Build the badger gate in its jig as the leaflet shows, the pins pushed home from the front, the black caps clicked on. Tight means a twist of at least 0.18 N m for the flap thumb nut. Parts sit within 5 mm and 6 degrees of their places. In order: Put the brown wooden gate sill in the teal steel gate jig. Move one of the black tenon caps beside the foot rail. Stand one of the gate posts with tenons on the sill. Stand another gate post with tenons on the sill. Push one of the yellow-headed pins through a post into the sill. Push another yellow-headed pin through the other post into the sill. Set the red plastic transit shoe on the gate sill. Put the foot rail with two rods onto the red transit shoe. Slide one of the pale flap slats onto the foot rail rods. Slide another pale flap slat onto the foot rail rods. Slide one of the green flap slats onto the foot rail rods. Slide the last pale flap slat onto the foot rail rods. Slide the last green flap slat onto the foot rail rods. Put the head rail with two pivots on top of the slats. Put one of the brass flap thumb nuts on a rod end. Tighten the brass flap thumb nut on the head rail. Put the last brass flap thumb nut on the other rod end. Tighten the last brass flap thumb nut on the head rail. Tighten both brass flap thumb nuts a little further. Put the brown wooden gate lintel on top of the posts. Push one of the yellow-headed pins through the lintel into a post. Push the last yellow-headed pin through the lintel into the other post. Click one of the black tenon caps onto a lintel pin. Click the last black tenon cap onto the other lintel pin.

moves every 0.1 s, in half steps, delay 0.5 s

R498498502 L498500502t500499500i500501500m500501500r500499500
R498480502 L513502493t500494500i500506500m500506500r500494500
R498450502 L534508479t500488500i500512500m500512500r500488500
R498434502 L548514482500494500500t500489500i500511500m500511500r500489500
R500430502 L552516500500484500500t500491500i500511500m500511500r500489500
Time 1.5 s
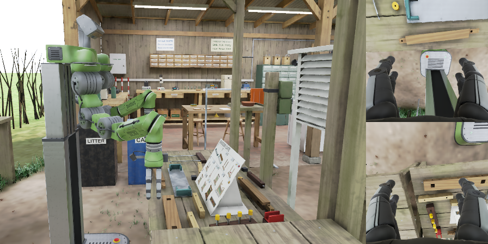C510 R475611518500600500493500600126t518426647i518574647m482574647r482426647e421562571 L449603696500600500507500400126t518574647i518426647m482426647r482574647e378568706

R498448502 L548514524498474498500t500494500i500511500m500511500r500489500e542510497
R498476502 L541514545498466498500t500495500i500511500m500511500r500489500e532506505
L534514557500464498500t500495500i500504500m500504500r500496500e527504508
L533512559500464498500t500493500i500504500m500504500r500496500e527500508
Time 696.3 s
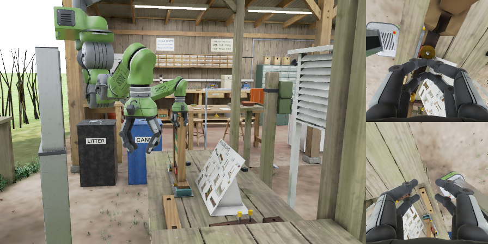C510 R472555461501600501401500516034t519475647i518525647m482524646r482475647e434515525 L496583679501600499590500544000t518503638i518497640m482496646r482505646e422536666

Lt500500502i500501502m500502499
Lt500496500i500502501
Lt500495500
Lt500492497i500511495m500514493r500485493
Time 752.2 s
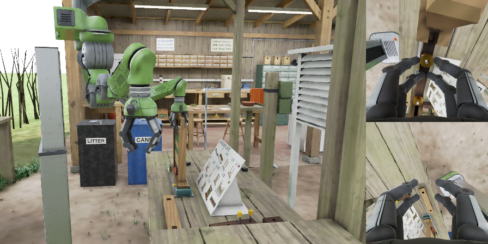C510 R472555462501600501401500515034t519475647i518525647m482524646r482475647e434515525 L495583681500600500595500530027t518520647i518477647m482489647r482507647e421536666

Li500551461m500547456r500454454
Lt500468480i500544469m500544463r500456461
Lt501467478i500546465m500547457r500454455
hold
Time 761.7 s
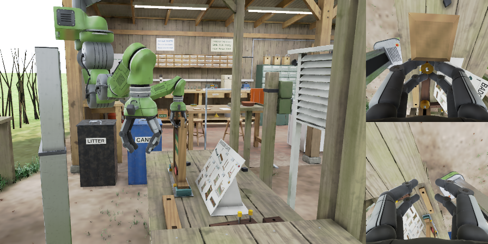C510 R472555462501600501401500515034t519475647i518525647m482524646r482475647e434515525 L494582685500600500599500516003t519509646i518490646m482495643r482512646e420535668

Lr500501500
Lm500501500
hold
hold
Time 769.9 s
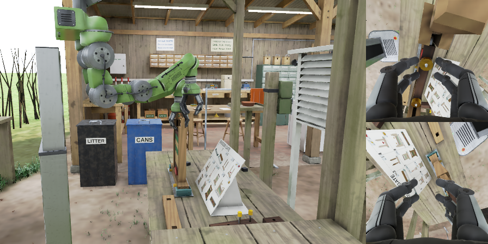C510 R512553633505600504405504531036t519474647i518526647m482526646r482474647e450523591 L495583681500600500594500534032t518524646i518476646m482476646r482524646e421536666

R471550520
R475544519
R479536517
R487524510
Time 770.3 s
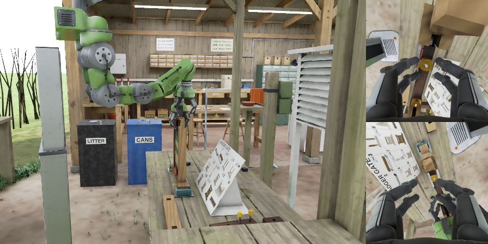C510 R504560647499600508402497520036t519474647i518526647m482526646r482474647e450527597 L495583681500600500594500534032t518524646i518476646m482476646r482524646e421536666

R493510502
hold
hold
Re492454494
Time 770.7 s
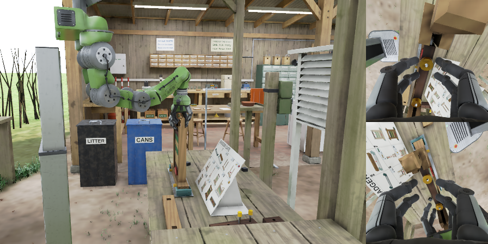C510 R499570652499600509402497520036t519474647i518526647m482526646r482474647e447536598 L495583681500600500594500534032t518524646i518476646m482476646r482524646e421536666

Re492454494
R500498497 L500498497
hold
hold
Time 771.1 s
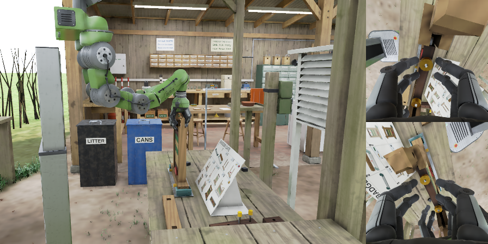C510 R498572653499600509402497520036t519474647i518526647m482526646r482474647e446539598 L495583681500600500594500534032t518524646i518476646m482476646r482524646e421536666

hold
R497504498
R497510498
R498514499
R498518499e502504501
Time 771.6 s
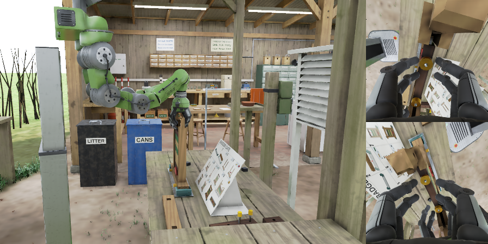C510 R498572653499600509402497520036t519474647i518526647m482526646r482474647e446539598 L496583681500600500594500534032t518524646i518476646m482476646r482524646e421536666

R498520499e500504500
R498522499e500506500
R498522499
R498520499500500500500
R498516499
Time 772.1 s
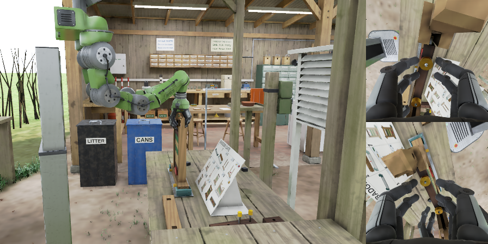C510 R498574653499600509402497520036t519474647i518526647m482526646r482474647e446540598 L495583681500600500594500534032t518524646i518476646m482476646r482524646e421536666

R498510499
R498504499
hold
R498498499
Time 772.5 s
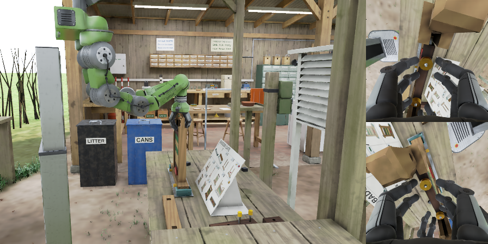C510 R498579653499600509402497520036t519474647i518526647m482526646r482474647e445542597 L496583681500600500594500534032t518524646i518476646m482476646r482524646e421536666

hold
Rt500509500i500490500m500492500r500509500
Rt500518500i500491501m500491502r500510501
Ri500490501m500491502r500510501
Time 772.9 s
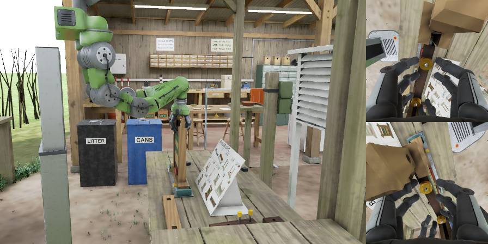C510 R498582653499600508402497520036t519474647i518526647m482526646r482474647e445543597 L496583681500600500594500534032t518524646i518476646m482476646r482524646e421536666

Rt499511499i500489499m500489500r500511499
Rt499512498i500490499m500489499r500509499
Rt499514497i500487498
Rt499515496i500487497m500496499
Rt499510496i500485496m500497499
Rt499505495i500485494m500495498
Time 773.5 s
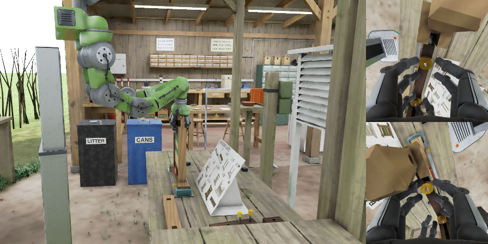C510 R499582653499600508402497520014t519488647i518518648m482519648r482483648e445543597 L496583681500600500594500534033t518524646i518476646m482476646r482524646e421536666

Rt499500497i500488494m500492497
Rt500498499i500496498m500491496
Rt500499500i500501499m500491495r500502499
Ri500503500r500504498
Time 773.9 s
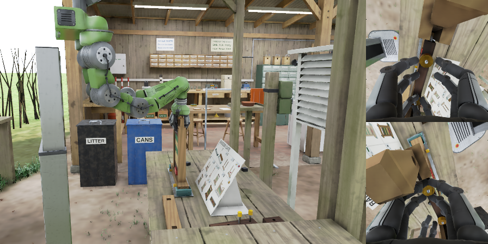C510 R499582652499600508402497520000t518496647i518509648m482510648r482491647e445543597 L496583681500600500594500534033t518524646i518476646m482476646r482524646e421536666

Ri500505500m500493496r500505498 Lt500498500i500502500m500502500r500498500
Rt500501500i500506500m500495497r500506498 L497498498t500496500i500504500m500504500r500496500
Ri500506501m500495498r500506498 Li500504500m500504500
Lt500496500i500504500m500504500r500496500
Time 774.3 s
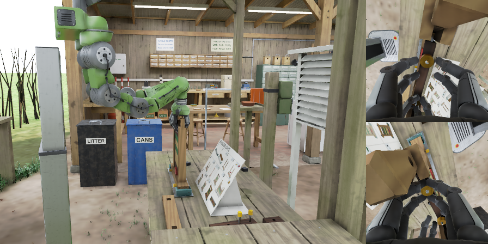C510 R498582653499600508402497520000t518492646i518505647m482507646r482490647e445543597 L496583681500600500594500534033t518524646i518476646m482476646r482524646e421536666

Ri500496501m500501502r500499501 Lt500501500i500505500m500504500r500496500
Rm500502502 Li500499500m500504500
Ri500496499m500502502r500499500 Li500499500m500504500r500496501
Rt499501499i500495498r500499500 Lm500504500r500496501
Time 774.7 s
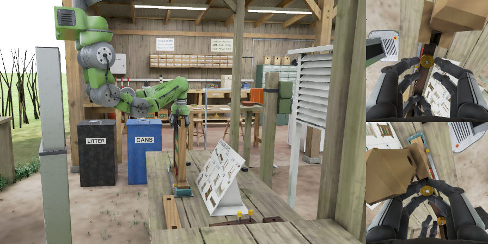C510 R498582653499600508402497520002t519492647i518510646m482507646r482493646e445543597 L495583681500600500594500534027t518521646i518478646m482479646r482521646e421536666

Ri500494497 Lm500504500r500496500
Rt499502498i500493496m500499498r500498499 Lm500504500r500494500
Lm500505500r500494500
Lm500505500r500495500
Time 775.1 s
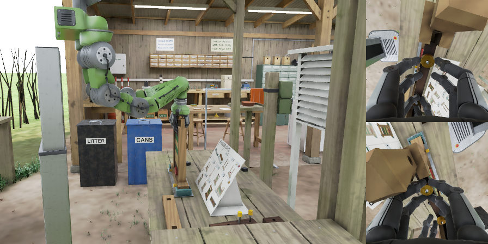C510 R498582653499600509402497520002t519492647i518510648m482509647r482492647e445543597 L495583681500600500594500534027t518522646i518479647m482483646r482517646e421536666

Lm500505500r500494500
Lm500505500r500495500
Li500501499m500501499r500499499
Lt500488496i500518494m500516492r500484491
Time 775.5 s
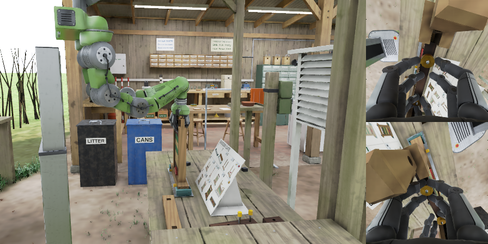C510 R498582653499600509402497520000t518491646i518506645m482509647r482492646e445543597 L495583681500600500594500534028t518522646i518479647m482488646r482512647e421536666

Lt500489497i500516495m500514493r500485492
Lt500490497i500515495m500514493r500485493
Lt500489497i500515495m500515493r500485493
Lt500488496i500517494m500516492r500483492
Lt500487495i500519493m500517491r500482490
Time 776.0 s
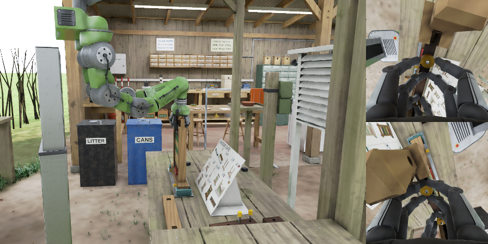C510 R498582653499600508402497520000t518491646i518505645m482509646r482491646e445543597 L495583681500600500594500534027t518522646i518479647m482493647r482507647e421536666

Lt500486495i500520492m500519490r500480490
Li500521492m500520490r500479489
Lt500484494i500522491m500521489r500478488
L497498498500504500500i500524490m500522488r500477487
L497498498500508500500t500483493i500525489m500524487r500476486
L497498498500512500500t500482492i500526488m500525485r500475485
L494498498500516500500t499481492i500527488m500526485r500474484
L494498498500514500500t499480492i500528487m500527484r500473483
L495498496500510500500t499479491i500529486m500528483r500472482
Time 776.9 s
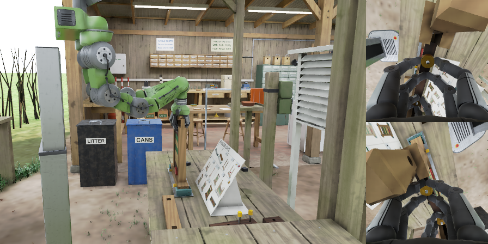C510 R498582653499600508402497520000t518491646i518505645m482509646r482491646e445543597 L495583681500600500594500534022t519520646i518482646m482494646r482504646e421536666

Rt501502501i500505503m500499500r500502502 L498498496500506500500t500478490m500529482r500471481
Rt501503501i500506504r500503502 Li500530485m500530481r500470480
Rt501504501i500507504r500505501 Lt499477489i500531484m500531480r500469479
Ri500507503m500499500 Li501532483m500531479r500468478
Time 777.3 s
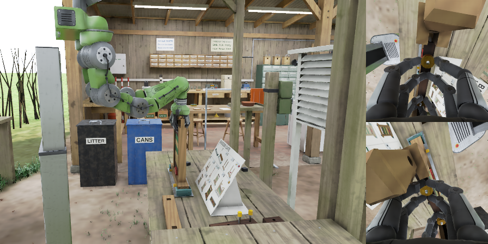C510 R498582653499600508402497520000t518491646i518505645m482509646r482491646e445543597 L495583681500600500597500525021t519520646i518483646m482494646r482504646e420536666

Rt499502499m500498500r500501499 Lt499476489i501533482m500532478r500467477
Rt498501498i500503501m500496500r500499499 L497498495498506499500t500475488i501534481m500533477r500466476
Rt499498498i500493496m500499500r500498499 L497498495498510499500i501535480m500534476r500465475
Rt498498498i500493497 L497498495500512500500t500474487i501536479m500535475r500464474
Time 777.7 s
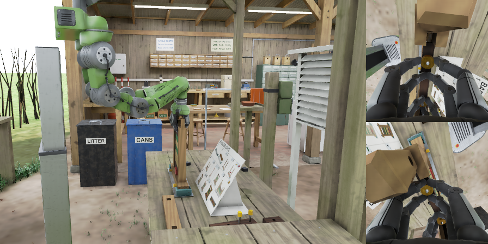C510 R498582653499600508402497520000t519492647i518508647m482509647r482493647e445543597 L495583681500600500598500521020t519519646i518483646m482495645r482504646e420535666

Rt498498498i500494497 L497498495500510500500t499473487i501537479m500536474r500464473
Rt498500498i500494497 L497498495500506500500t499472486i501538478m500537473r500463472
Rt499503500i500492497 Li501538477m500538472r500462471
Rt500507501i500492497 Lt499471485i501539476m500538471r500461470
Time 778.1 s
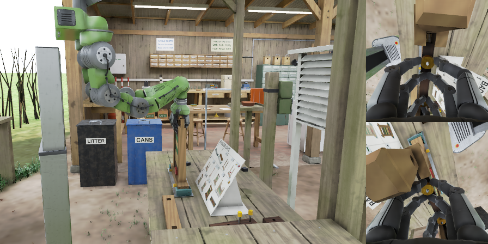C510 R499582653499600508402497520005t519493647i518514649m482508647r482493647e445543597 L495583681500600500598500518019t519519646i518483645m482495645r482504646e420536666

Rt501510501i500492497r500500499 Lt499470484i501540475m500539469r500460468
Rt501512500 L498498493500502500500t499470483i501541474m500540468r500460467
Rt501511497i500492498 L497498495500506500500t499469483i501542473m500541467r500459466
L497498495500510500500t499469482i501543471m500541466r500458465
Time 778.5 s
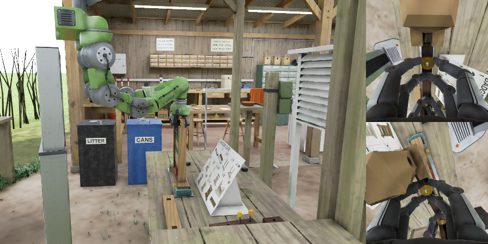C510 R498582653499600508402497521004t518489645i518509646m482508647r482492647e445543597 L494583681500600500599500513018t519518645i518484645m482495645r482504646e420535666

L498498493500512500500
L496498492498512499500
Rt498496498i500501499r500501501
Ri500501500r500501502 Li501542472m500542466
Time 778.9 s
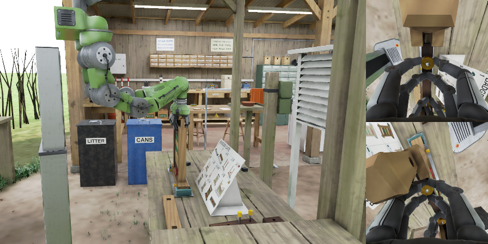C510 R499582652499600508402497521000t519494649i518508646m482509647r482492646e445543597 L494583681500600501599500512018t519518645i518484645m482495645r482504646e420535666

Ri500501500r500502502 L499498492499502502500i501542472
Rr500503501 Li502542472
Rt497499500i500501500r500504499 Li502542472
Rt495500500r500503497 Li502542472
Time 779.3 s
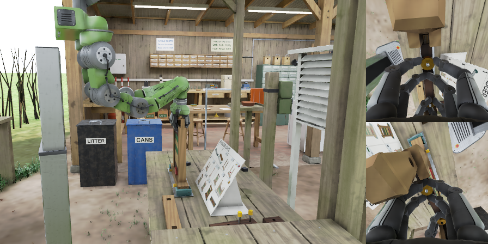C510 R498582652499600508402497521000t520495648i518507647m482508647r482491646e445543597 L494583681501600500600499505017t520518645i518484645m482495645r482504646e419535666

Rt494500500i500499500r500500497 Li502543472
Rt495501501i500499500r500497498 L496498492500506500500i502543472
Rr500498498 L496498492500510500500i502543472
L496498492498514499500i502542472
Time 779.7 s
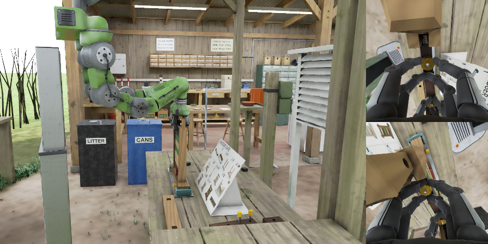C510 R498582653499600508402497521001t520492646i518508647m482508647r482492649e445543597 L494583681500600500600500504017t520517645i518484645m482495645r482504646e419535666

L496498492498514499500i502542472
Li502542472
Li502542472
Li503542472
Li503542472
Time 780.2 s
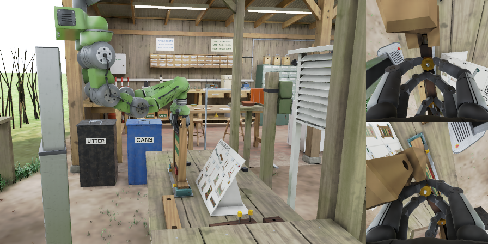C510 R498583652498600508402497521000t518492647i518508647m482508647r482491646e445543597 L494583681500600501600500501017t520517645i518485645m482495645r482504646e419535666

Li503542472
L496498492500508500500i503542472
L496498492500512500500i503542472
L496498492500514500500i503542472
L495498491497514500500i503542472
Rt501501498r500503501 Lt499479488i500536475
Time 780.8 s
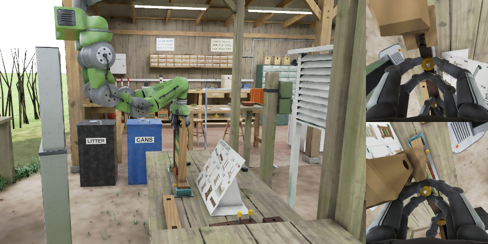C510 R498583652498600508402497521000t518492647i518508647m482508647r482490646e445543597 L494583682500600500600500496017t520517645i518484645m482495645r482504646e419535666

Rt501502497r500506501
Rt500503497r500509501
Rt497505497r500504500 Lt499483490i500534475m500544464r500455463
Rt494507498r500499500
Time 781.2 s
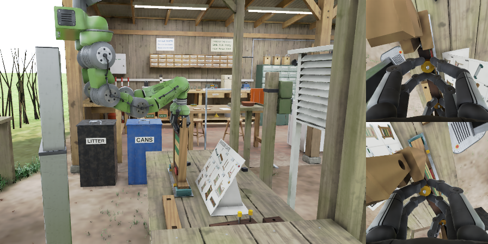C510 R499582652499600507402497521001t518491648i518508647m482508647r482490646e445543597 L493583683500600502599500490002t520509642i518491643m482495645r482504646e419535666

Rt492507498r500497499 Lt499486492i500532476m500544465r500456464
Rt490507498 Lt499495497i500523485m500532477r500468477
Rt490507498r500496499 Lt499512505i500500498m500505495r500497495
Rt491506498r500494500 Lt499524508i500482503m500483500r500519500
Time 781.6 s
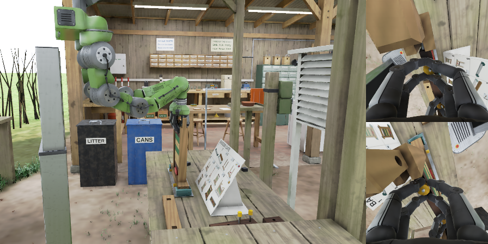C510 R498582652499600508402497521002t521490646i518508647m482509647r482494647e445543597 L493583683500600500599500487000t520501638i518496642m482495645r482504645e418534666

Rt491506498r500492501 Lt499526509i500477505m500480502r500521501
Rt493506498r500490503 Lt497528508i500480504
Rr500491504 Lt496527506i500492501m500491501
Rr500494504 Lt496527506
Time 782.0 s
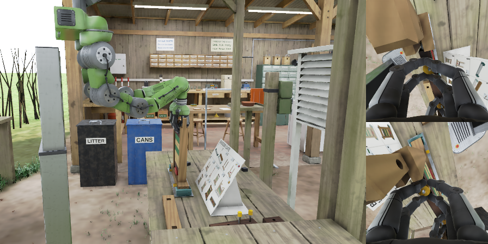C510 R499583652499600508402497521000t518492646i518508647m482509647r482494646e445543597 L493583683500600500599500487000t520500638i518495643m482495646r482504646e418534666

Lt496523504
Rr500499501 Lt499502501
Rt493505497 Lt501490499
Rt494503498r500497501 Lt501487499
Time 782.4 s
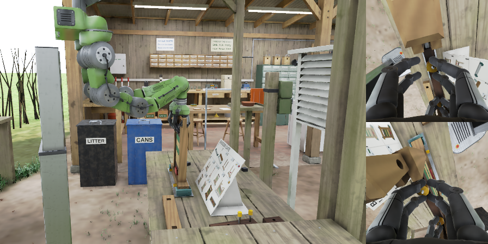C510 R498582652499600507402497521002t517490649i518508647m482508647r482491646e445543597 L493582683501600501599499488021t521512642i518476646m482478647r482522646e418534666

Rr500496502
Rr500495502
hold
hold
